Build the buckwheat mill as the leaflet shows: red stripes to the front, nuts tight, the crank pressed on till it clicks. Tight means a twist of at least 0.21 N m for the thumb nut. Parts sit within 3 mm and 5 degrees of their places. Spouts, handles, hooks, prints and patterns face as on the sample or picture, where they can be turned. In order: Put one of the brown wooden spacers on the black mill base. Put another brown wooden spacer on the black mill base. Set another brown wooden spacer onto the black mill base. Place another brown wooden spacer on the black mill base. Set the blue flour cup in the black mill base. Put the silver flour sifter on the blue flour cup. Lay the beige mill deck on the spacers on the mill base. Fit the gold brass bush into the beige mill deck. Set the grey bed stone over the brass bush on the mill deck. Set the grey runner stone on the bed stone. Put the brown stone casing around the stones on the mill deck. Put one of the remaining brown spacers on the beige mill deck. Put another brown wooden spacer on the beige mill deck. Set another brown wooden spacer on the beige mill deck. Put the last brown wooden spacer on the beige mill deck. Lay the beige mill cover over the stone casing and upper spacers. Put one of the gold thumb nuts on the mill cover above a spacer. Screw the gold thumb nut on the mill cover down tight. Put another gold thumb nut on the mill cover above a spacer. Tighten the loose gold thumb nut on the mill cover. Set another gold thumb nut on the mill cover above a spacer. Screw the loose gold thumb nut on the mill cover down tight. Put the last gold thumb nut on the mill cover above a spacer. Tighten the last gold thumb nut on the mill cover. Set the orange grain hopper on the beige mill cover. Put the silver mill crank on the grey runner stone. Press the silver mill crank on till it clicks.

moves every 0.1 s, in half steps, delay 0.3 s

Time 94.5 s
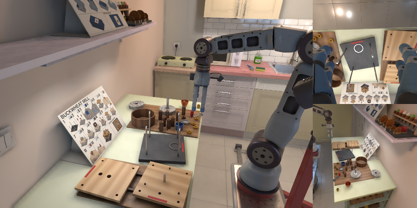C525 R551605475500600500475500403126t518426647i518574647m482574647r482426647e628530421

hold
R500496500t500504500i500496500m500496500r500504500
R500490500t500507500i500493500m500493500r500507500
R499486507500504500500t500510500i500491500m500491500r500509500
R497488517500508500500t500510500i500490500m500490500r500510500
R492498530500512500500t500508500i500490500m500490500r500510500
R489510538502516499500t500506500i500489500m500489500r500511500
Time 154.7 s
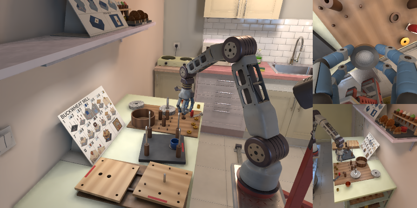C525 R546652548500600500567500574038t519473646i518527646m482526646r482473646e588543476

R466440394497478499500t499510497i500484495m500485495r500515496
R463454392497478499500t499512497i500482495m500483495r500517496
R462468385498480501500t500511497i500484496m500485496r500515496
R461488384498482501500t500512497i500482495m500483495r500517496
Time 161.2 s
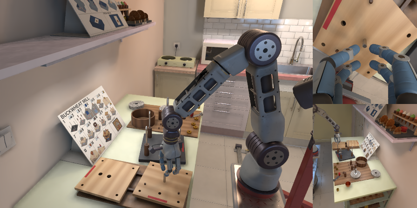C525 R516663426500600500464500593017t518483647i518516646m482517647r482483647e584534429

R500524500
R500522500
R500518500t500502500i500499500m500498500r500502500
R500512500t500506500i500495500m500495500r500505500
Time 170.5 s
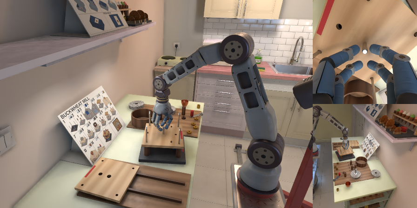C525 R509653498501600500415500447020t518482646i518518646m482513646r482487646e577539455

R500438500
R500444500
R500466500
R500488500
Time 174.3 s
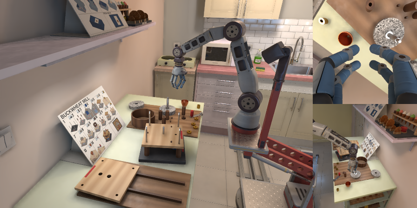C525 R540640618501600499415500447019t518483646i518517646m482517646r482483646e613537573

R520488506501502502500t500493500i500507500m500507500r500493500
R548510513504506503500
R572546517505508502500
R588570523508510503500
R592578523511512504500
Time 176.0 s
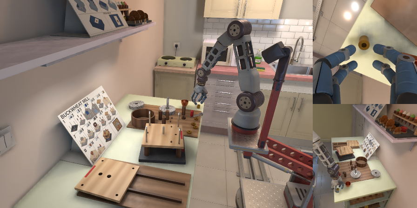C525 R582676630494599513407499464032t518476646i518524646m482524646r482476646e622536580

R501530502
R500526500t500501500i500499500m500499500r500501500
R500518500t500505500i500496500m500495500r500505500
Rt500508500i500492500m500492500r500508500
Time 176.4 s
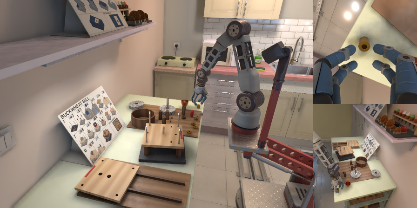C525 R582678630495599513407500464032t518476646i518524646m482524646r482476646e620537582

R500502500t500510500i500490500m500490500r500510500
Rt500502499i500496499m500496499r500504499
Rt500505498i500492497m500493497r500507497
Rt500508496i500488494m500490495r500510495
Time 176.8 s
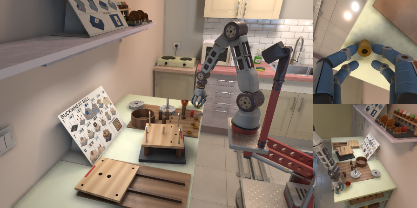C525 R583682630495599513407500464024t518480646i518520646m482520646r482480647e618538584

Ri500489496
R500498500t500510497i500488496m500494498r500507498
Rr500503499
hold
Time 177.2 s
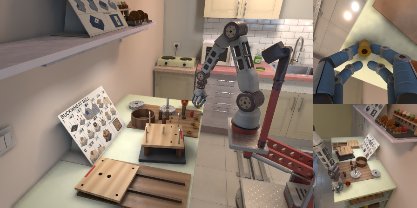C525 R583682630495599513407500464019t518483646i518517646m482510644r482489644e618538584

Ri500487496
hold
R500496500
R500484500
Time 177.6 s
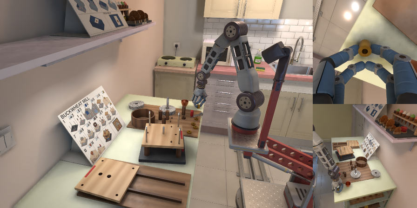C525 R583682630495599513407500464018t518484646i518518646m482507643r482493643e618538584

R497466499500498500500
R491438486500494500500
R481418469499488498500
R465418439499482498500
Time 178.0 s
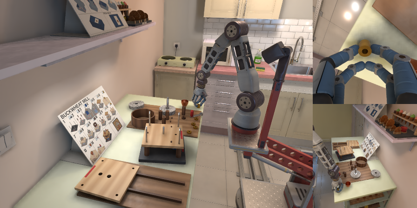C525 R583680630495599513407500464018t518484646i518517646m482507643r482493643e619538583

R449434414500478500500
R439452394500476500500
R437466388500474500500
R436474386498472501500
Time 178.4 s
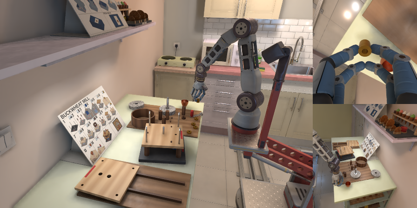C525 R577665621494599512411500455018t518484646i518517646m482507643r482493643e627533571

R435474385498472501500
R435476385498470501500
R435476385497470499500
R433476386497468499500
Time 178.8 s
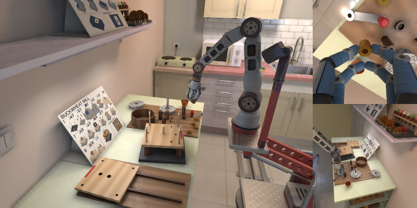C525 R565657599492599512421501439018t518484646i518517646m482507643r482493643e631530560

R432478384498468501500
R435478385498468501500
R435478385498468501500
R434478383498468501500
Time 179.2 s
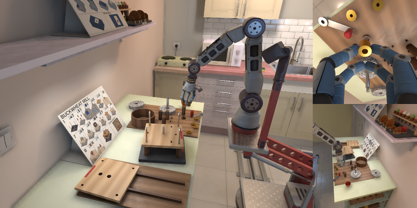C525 R551652575491599510436501424018t518484646i518517646m482507643r482493643e630530555

R434478383497468499500
R434478383497468499500
R435480385498470501500
R435480385498470501500
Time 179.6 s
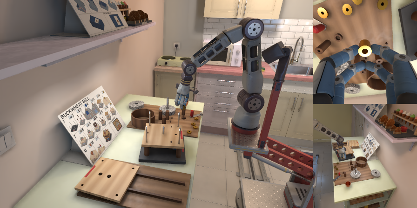C525 R538647551488599508454501411018t518484646i518517646m482507643r482493643e625531551

R435480385498472501500
R437480384498474501500
R437480384498476501500
R438486386498478501500
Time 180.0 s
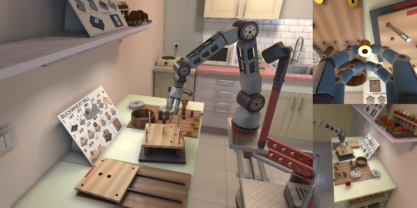C525 R525643527488599505474501403018t518484646i518517646m482507643r482493643e615534545

R441496393498480501500
R457514418498486501500
R472526449498492501500
R488520479
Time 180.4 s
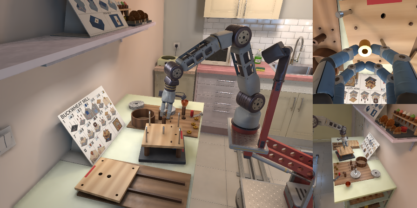C525 R513640503487599502490501400018t518484646i518517646m482507643r482493643e604539535

hold
R500500500500500500500
hold
R500500500
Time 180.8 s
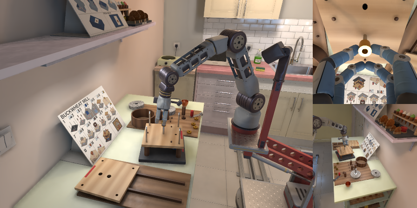C525 R508644494487599501496500400018t518484646i518517646m482507643r482493643e596544529

hold
R500504500
R502508499
R502510499
R500510500
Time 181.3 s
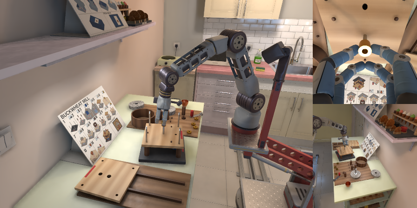C525 R508644494487599501496500400018t518484646i518517646m482507643r482493643e596544529

R500510500
R500508500
R500504500
hold
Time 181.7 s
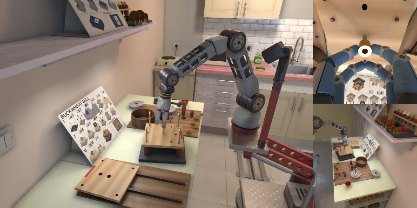C525 R508645494487599501496500400018t518484646i518517646m482507643r482493643e596545529

hold
R500528500
R500554500
R500556500
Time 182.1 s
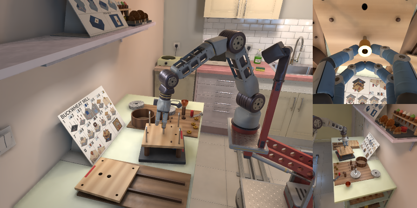C525 R508647494487599501496500400018t518484646i518517646m482507643r482493643e595545529

R502534499
R500518500
hold
hold
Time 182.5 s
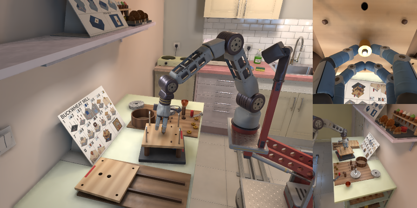C525 R508654494487599501495500400018t518484646i518517646m482507643r482493643e592547527

R500500500
Rt500506498i500490497r500502500
R500502500t500502499i500496499m500499500r500501500
Rt500499500i500501500m500501500r500499500
hold
R500502500i500501500m500501500r500499500
Rt500499500i500501500m500501500r500499500
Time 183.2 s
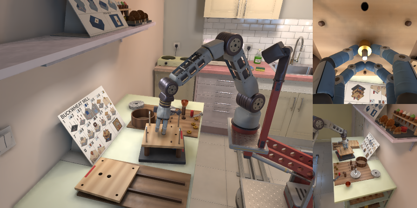C525 R508657494487599501496500400019t518483647i518518646m482507643r482493643e592547527

R500498500t500497500i500503500m500503500r500497500
R500498500t500494500i500506500m500510502r500490502
Rt500496500i500504500m500512503r500488503
Ri500502500m500511503r500489503
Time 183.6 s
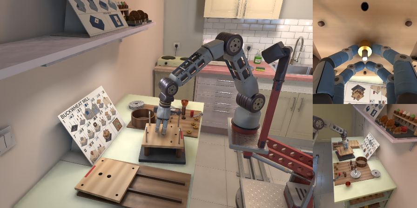C525 R508657494487599501496500400022t518482647i518519647m482508643r482492643e591547527

hold
R500496500m500504501r500496501
R500470500
R500440500
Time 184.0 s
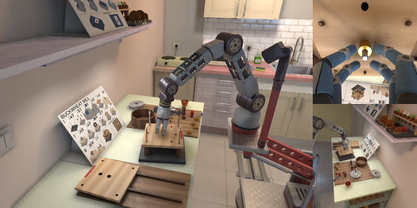C525 R508657494487599501496500400031t518477647i518524647m482519646r482481646e592547527

R500426500m500501500r500499500
R500434500
R500458500
hold
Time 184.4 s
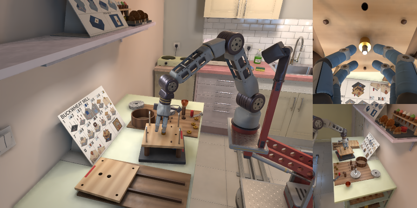C525 R508651494487599501496500400031t518477647i518524647m482523646r482477646e594546528

hold
hold
R500498500
Re504506503
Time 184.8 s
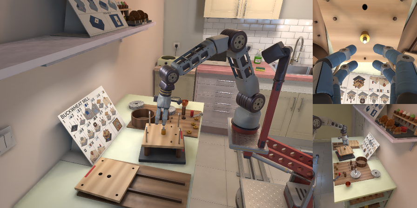C525 R508642494487599501496500400031t518477647i518524647m482523646r482477646e597544529

Re504512505
Re505520506
Re508524507
Re508528507
Re508528507
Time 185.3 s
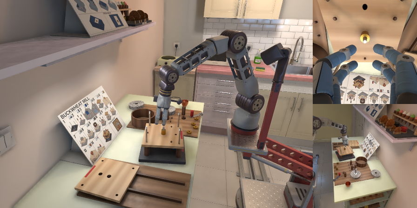C525 R508642494487599501496500400031t518477647i518524647m482523646r482477646e597545530

R500500500e505524506
Re504522505
hold
hold
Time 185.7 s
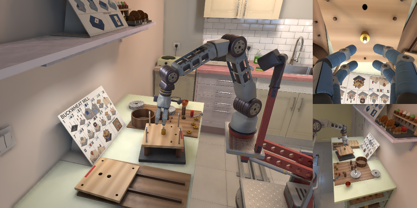C525 R508642494487599501496500400031t518477647i518524647m482523646r482477646e598550531

hold
hold
hold
hold
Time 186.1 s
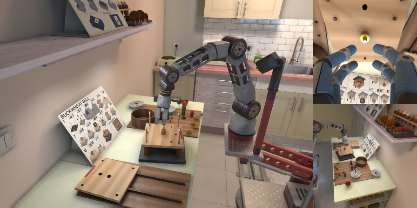C525 R508641494487599501496500400031t518477647i518524647m482523646r482477646e599553532

R500488500
R501472502t500498500i500501500m500502500r500498500
R499452507t500495500i500505500m500505500r500495500
R494442516499502498500t500491500i500508500m500508500r500492500
R485448543499506498500t500490500i500510500m500510500r500489500
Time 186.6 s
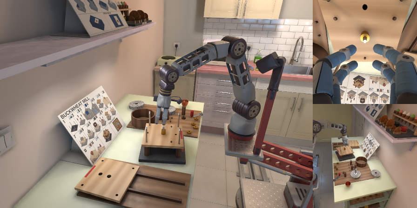C525 R508640494487599501496500400031t518477647i518524647m482523646r482477646e599553532

R475464569499506498500t500489500i500511500m500511500r500488500
R471486584499506498500t500489500i500512500m500512500r500488500
R470504587499506498500t500489500i500512500m500512500r500488500
R469516590499508498500t500489500i500512500m500512500r500489500
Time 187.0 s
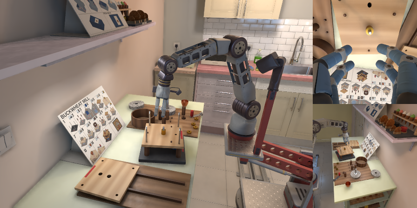C525 R506630500488599501493500400050t518467647i518532647m482532647r482467647e600552534

R469520590499508498500t500489500i500512500m500512500r500489500
R469522590499508498500t500489500i500512500m500512500r500489500
R469524590501508497500t500489500i500511500m500512500r500488500
R469524590501508497500t501489500i500511500m500511500r500488500
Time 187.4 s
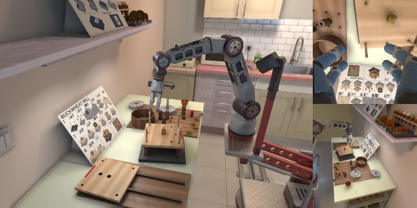C525 R500630518489599500489499401079t518453647i518547647m482547647r482453647e598552540

R470524587499508498500t501488500i500511500m500511500r500488500
R470524587499508498500t500489500i500511500m500511500r500489500
R470526587499508498500t500492500i500508500r500492500
R470528587501510497500t500497500m500504500
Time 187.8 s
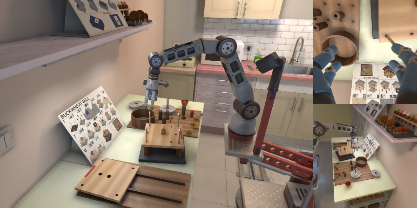C525 R493635536491600500483499401107t518438647i518561647m482561647r482439647e592554546

R470528587501510497500i500501500r500499500
R469530585501508497500
R470532587499508498500
R471534584499510498500
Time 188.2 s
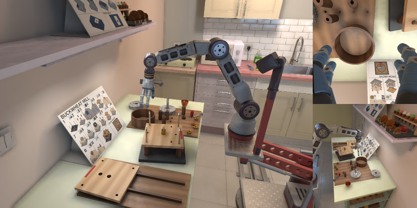C525 R487641554493600500477499403126t519429647i518571647m482571647r482429647e586558552

R469534585499510498500
R471536584501508497500
R472536586501508497500
R471538584501508497500
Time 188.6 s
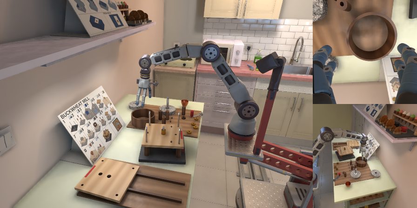C525 R481647571495600500470498404126t519429647i518571647m482571647r482429647e578564560

R471538584499508498500
R472540582499508498500
R472538582499508498500
R470540582501508497500
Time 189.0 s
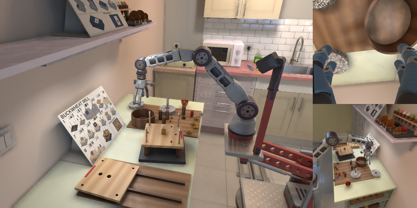C525 R475655589497600500465499406126t519429647i518571647m482571647r482429647e569573568

R471540584501508497500
R472542582502506499500
R473542579500506500500
R476542571500506500500
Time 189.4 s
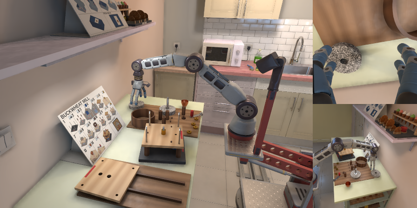C525 R469663606499600499460499408126t519429647i518571647m482571647r482429647e561585577

R480544560
R486536542502502499500
R491530524
R495516509
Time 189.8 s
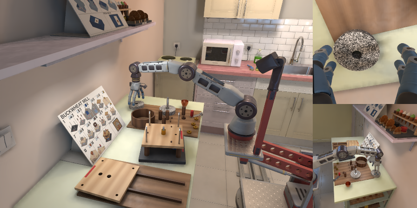C525 R464672621500600499456499410126t519429647i518571647m482571647r482429647e553602587

hold
hold
hold
hold
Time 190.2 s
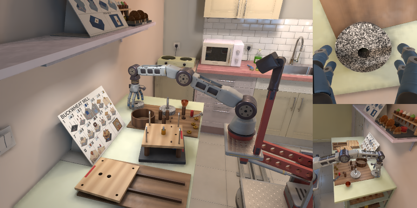C525 R462677626500600500456500410126t519429647i518571647m482571647r482429647e550612590

hold
R503508501
R505514502
R505520502
R503522501
R502524499
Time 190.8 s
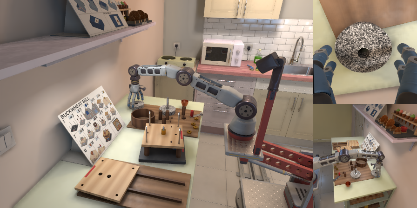C525 R462678626500600500456500410126t519429647i518571647m482571647r482429647e550612590

R500522500t500502500m500499500r500501500
R500514500500502500500t500505500i500496500m500495500r500504500
R500508500t500508500i500493500m500492500r500508500
Rt500510499i500490499m500490499r500510499
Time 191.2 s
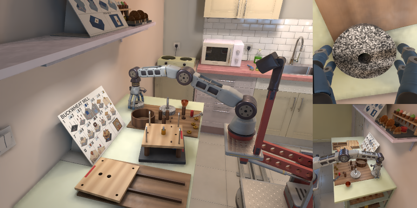C525 R463682626500600500456500410126t519429647i518571647m482571647r482429647e551611590

Rt500509499i500490499m500490499r500510499
R500500500t500506500i500501500m500496500r500498500
Rt500502502i500488502m500489502r500512502
Rt500519503i500463501m500465501r500537501
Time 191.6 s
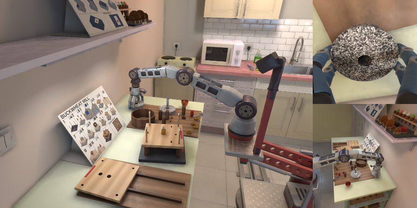C525 R463683626500600500455500411109t519439646i518563647m482561647r482437646e550611590

Rt500535500i500441493m500443492r500558493
Rt500540498i500438490m500439489r500563490
Rt500540498
R500498500
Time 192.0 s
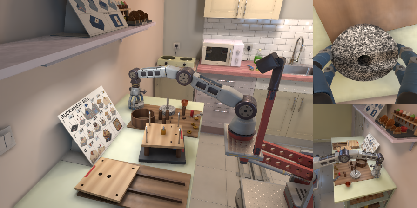C525 R463683626500600500455500411106t519439647i518561647m482559647r482438647e550611590

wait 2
R500484500
R502468499
R502442495501496502500
R506424484501492502500
R513410461500490500500
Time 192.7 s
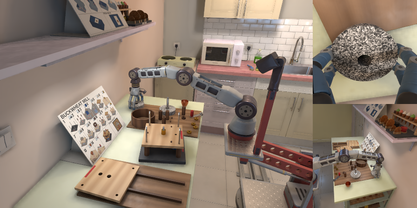C525 R463683626501600500455500411104t519440647i518560647m482558647r482438647e550611590

R522408439498488501500
R529420420499486503500
R534434411501484502500
R536444406500484500500
